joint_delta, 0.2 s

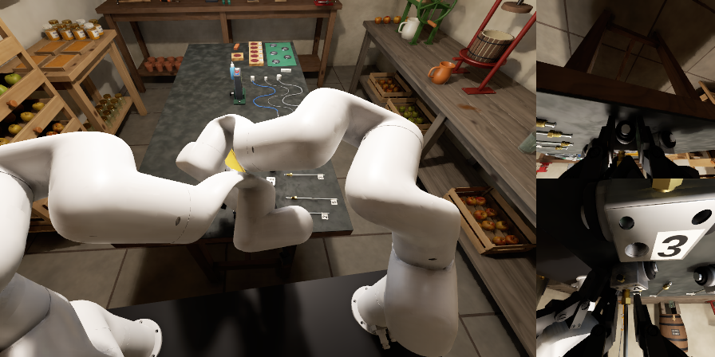R joints 57 24 -3 98 -13 99 -19, 344 -42 68, -19 -65 -73, 96 -27 -1, 20. L joints 50 5 19 132 -43 49 -65, 306 -53 30, 48 13 -87, -26 96 0, 26. Camera -26 -10 661, 63 -8 -77, -13 -99 0

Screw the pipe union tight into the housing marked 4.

R477505517490509508528480 L500500500500500500500474
